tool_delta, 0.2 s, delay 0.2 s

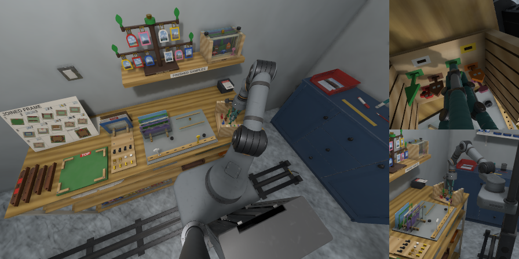R 284 795 596, -12 98 -13, 55 -5 -84, 11. Camera 863, 0 84 54, 100 0 0

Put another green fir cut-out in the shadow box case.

R499498504500505500489
